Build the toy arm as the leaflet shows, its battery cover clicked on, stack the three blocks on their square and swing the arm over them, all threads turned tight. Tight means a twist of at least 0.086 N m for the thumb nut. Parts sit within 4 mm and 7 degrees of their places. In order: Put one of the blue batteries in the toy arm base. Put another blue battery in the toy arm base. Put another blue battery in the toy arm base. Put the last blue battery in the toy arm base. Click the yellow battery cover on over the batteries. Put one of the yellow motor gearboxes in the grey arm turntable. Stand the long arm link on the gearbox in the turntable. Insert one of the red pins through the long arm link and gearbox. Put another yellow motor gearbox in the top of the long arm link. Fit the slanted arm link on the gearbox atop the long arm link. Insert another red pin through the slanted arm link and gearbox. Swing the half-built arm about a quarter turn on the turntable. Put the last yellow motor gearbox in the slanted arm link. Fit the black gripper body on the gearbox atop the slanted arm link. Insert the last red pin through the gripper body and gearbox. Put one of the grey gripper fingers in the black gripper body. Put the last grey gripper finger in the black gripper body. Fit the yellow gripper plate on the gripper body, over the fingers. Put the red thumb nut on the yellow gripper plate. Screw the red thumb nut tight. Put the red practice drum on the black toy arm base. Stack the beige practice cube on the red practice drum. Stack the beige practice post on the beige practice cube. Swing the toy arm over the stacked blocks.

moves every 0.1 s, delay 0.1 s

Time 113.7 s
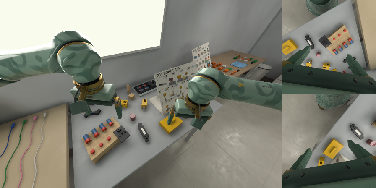C542 R549593305500600500401500513110e615540276 L469572303501600500401500512110e397530297 E508542

hold
R502491500500504503500 L495497501501495499500
R505479502500509507500 L487494503502487496500
R508466504501514511500 L480491505502480494500
R510457505501518514500 L474489506502476493500
R512452506501520516500 L471488508503473492500
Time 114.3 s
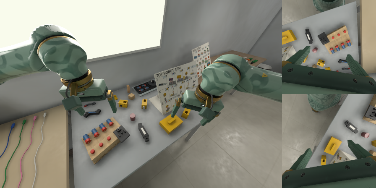C542 R551582306487599502405487529110e620539272 L462570305507600504401507490110e391531292 E508542

R512451507501521517500 L470488508504471492500
R512451507501521517500 L471488508503472492500
R512450507501521517500 L471487509503472492500
R512449507500521517500 L470487509503472492500
R512449507497519518500 L470487509503472492500
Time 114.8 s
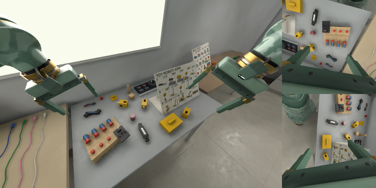C542 R558554310459590515433459562110e629536259 L445563309518597517423524441110e375534274 E508542

R512450507495517519500 L470487509502473491500
R512449507493517520500 L470487509500474488500
R512449507492516521500 L471487508499474486500
R512448507493516521500 L471487508498474485500
R512449507493515520500 L471487508498475485500
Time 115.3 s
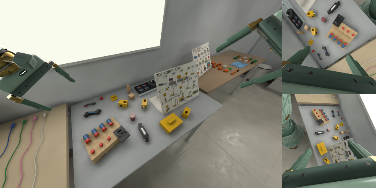C542 R565526314435572523474450583110e632533255 L429556314528592529469537412110e367536255 E508542

R511451507493514519500 L471487508498475486500
R509459506494512517500 L470487508498475486500
R507470504496510513500 L470487509498475485500
R504482503498506507500 L470487509498475485500
R502492501499502503500 L470487508497476485500
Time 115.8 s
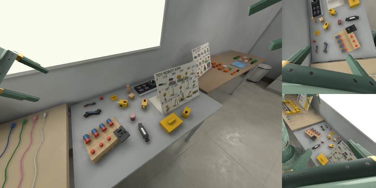C542 R570504317422553532508456590110e631531255 L412548319537584541524534409110e364536240 E508542

L470486508496477483500e499505490
L471486508495478481500
L471486508494479480500
L471487508493480481500
L470486509493480480500
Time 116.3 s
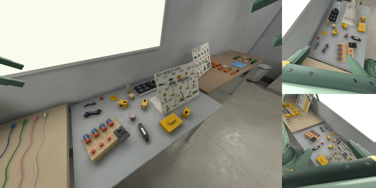C542 R570504317421552533509457590110e631530255 L396541324545574550568508427110e364538235 E508542

L471487508494480480500
L471487508494480481500
L471486508494480481500
L475488507495483484500
L482492505497488488500
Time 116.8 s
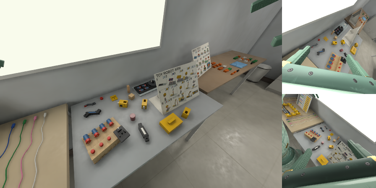C542 R570504317421552533509457590110e631530255 L379534328551562560586470458110e364538235 E508542

L489495503498493493500
hold
L500499500
hold
hold
hold
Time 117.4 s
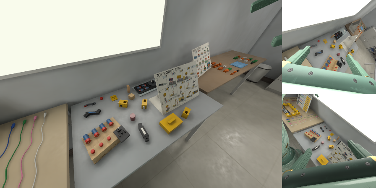C542 R570504317421552533509457590110e631530255 L376532329551559563586462466110e364538235 E508542

E500502
E498516
E496532
E496539
E497529
hold
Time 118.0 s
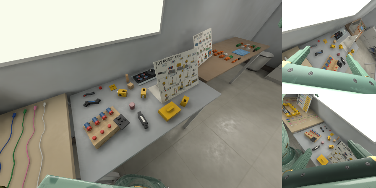C549 R569501320421552532508457590110e631528258 L374530329550559563586462467110e364535235 E507549

hold
hold
hold
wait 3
B502498501
B504495502
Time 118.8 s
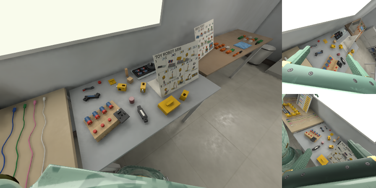C551 R569501320421552531507457590110e631527259 L374529329550559564587462468110e364535235 E507551

B506492503
R501500500 B509489504
B512486505
B514483507
B517479508
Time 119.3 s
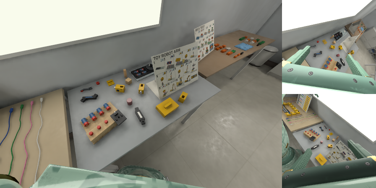C551 R569501320421552531507457590110e630527258 L374529329550559564587462468110e363535235 E507551

B519477509
B521475510
B523472510
B525470511
B526469512
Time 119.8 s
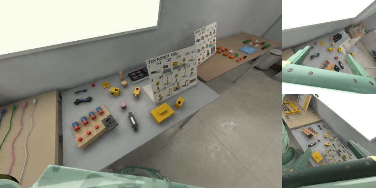C551 R569501320421552531507457590110e629527258 L374529329550559564587462468110e363535235 E507551

B528467513
R500500500 B528467513
B529466513
B530464514
B530464514
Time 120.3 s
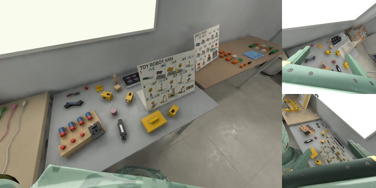C551 R569501320421552531507457590110e629527258 L374529329550559564587462468110e362535235 E507551

B531463514
B530464514
B530465514
B529466513
B528466513
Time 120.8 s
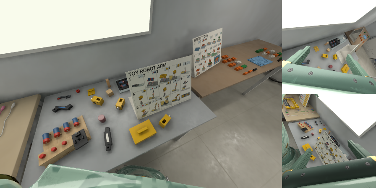C551 R569501320421552531507457590110e629527257 L374529329550559564587462468110e362535234 E507551

B527468512
B525470511
B524471511
B522473511
B521475510
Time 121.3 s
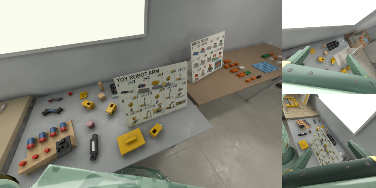C551 R569501320421552531507457590110e629527258 L374529329550559564587462468110e363535235 E507551

B519478508
B516480507
B514483507
B511487505
B508490504
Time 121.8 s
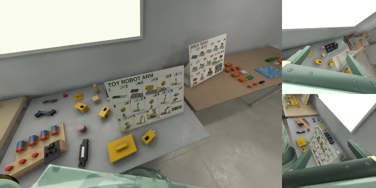C551 R569501320421552531507457590110e630527259 L374529329550559564587462468110e363535235 E507551

B506493503
B503496501
hold
hold
hold
